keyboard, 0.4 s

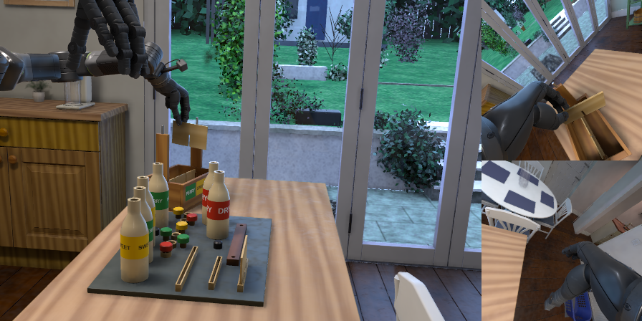R -170 34 662, 0 100 0, 85 0 -53, 96, tips 15 -12 123, 21 106 124, 4 106 125, -13 107 122, -28 104 102. L -174 242 1553, 12 99 0, -46 6 -89, 0, tips 15 -40 124, 24 -54 125, 6 -55 125, -10 -42 56, -22 -42 51. Base. Camera 494, 1 23 97, 100 -4 0

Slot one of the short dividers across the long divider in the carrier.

L> a17 f65 w36 q2 thumb -1 2 0 index -1 1 -1 middle 0 2 -1 ring 1 -1 -1
